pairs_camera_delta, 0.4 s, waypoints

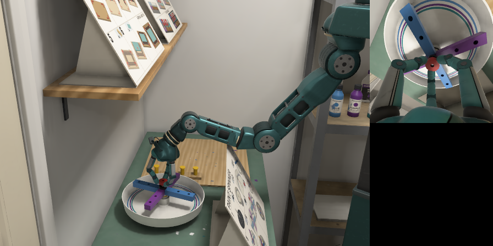R -81 206 1430, -12 93 35, 98 6 19, 25, tips 0 -19 152, 19 11 152, -19 11 152. Base. Camera 869, 1 -92 -39

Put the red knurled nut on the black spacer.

position x=+1 y=+1 z=+0 rotation rx=+0.5 ry=-6.7 rz=-3.7 grip=+5 thumb thumb_x=+0 thumb_y=-3 thumb_z=+0 index index_x=+3 index_y=+2 index_z=+0 middle middle_x=-3 middle_y=+1 middle_z=+0 | base forward=+0 left=+0 turn_left=+0.0
